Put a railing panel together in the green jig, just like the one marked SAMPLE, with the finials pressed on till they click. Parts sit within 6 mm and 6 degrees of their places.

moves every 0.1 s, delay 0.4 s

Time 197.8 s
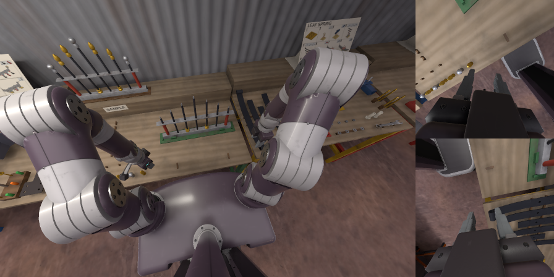C560 R566655334500600500482500598046e555537303 L426669308494599515587513452046e438543286

L442519489509466504500
L440520489510467505500
L439521488510468505500
L439520488510469505500
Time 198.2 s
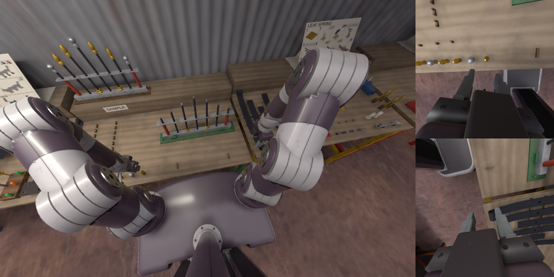C560 R567655334500600500482500598046e556537303 L404676304482596520598518501046e422551286

L438520488510470506500
L439519488511472506500
L439519488511474506500
L439519488511476506500
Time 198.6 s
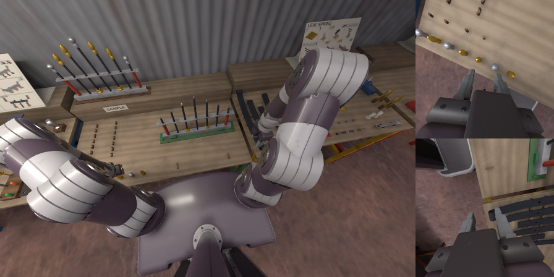C560 R567655334500600500482500598046e556537303 L380685300468592522586518548046e407562283

L440519488511477506500
L442518488511478507500
L446517489511480506503
L458513491509485505500
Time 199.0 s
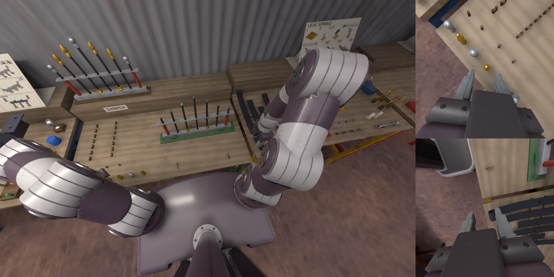C560 R567655334500600500482500598046e556537303 L354695295453586520559513579046e395575278

L470508493506490504500
L485503496503495503500
L495499498502498502500
hold
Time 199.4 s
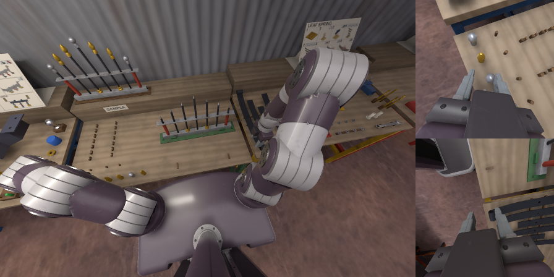C560 R567655334500600500482500598046e556537303 L330703291442579518533503594046e387590274

hold
L501499500
hold
hold
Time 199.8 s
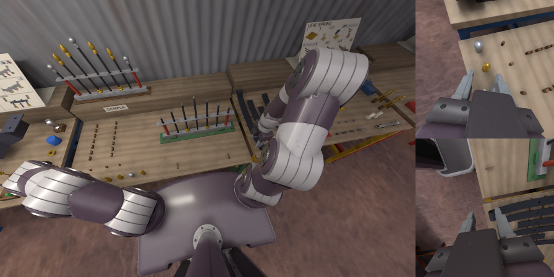C560 R567655334501600500482500598046e556537303 L325705289438577517526500596049e384596273

hold
hold
hold
L502498500
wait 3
L494507503
L487516506
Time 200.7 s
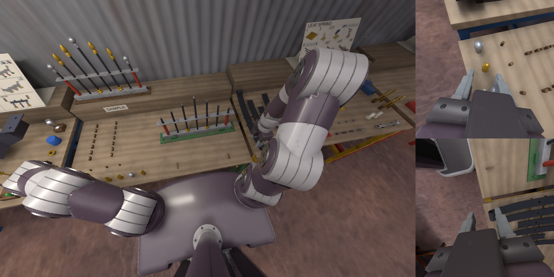C560 R567655334501600500482500598046e556537303 L325704290438576517526500596049e385595273

L482522507
L481524507
L484519505
L490512503
L496505501
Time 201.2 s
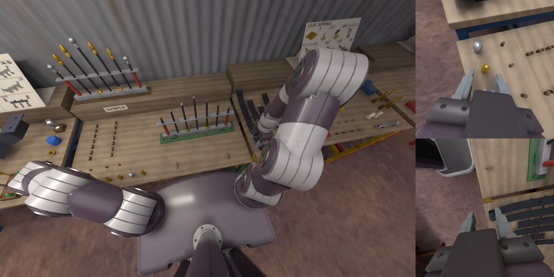C560 R567655334501600500482500598046e556537303 L323707291438577517526500596049e383600274

hold
hold
L501499499500500500460
L501499499500500500460
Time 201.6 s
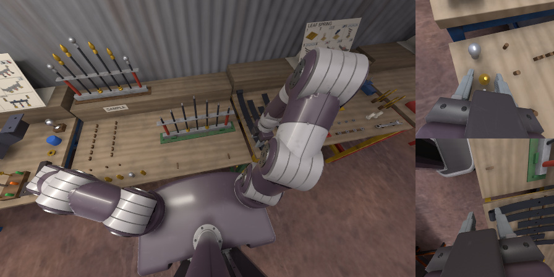C560 R567655334501600500482500598046e556537302 L316717293438577517526500596049e382611274

L501498499500500500460
hold
hold
L500498500
